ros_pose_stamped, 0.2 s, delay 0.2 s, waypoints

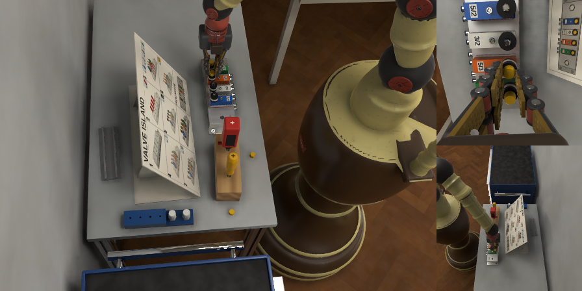R 463 -250 115, 0 0 -100, 100 0 0, 16. Base. Camera 616 617 1280, -11 -45 -89, -99 10 7
pose: {position: {x: 0.4631, y: -0.2499, z: 0.1153}, orientation: {x: -0.706, y: -0.708, z: 0.000, w: 0.001}}
gripper: {position: 0.0160}
base: {forward: 0.0000, left: 0.0000, turn_left: 0.000}

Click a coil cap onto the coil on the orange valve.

pose: {position: {x: 0.4620, y: -0.2488, z: 0.1059}, orientation: {x: -0.707, y: -0.708, z: 0.000, w: 0.000}}
gripper: {position: 0.0065}
base: {forward: 0.0002, left: -0.0003, turn_left: 0.000}
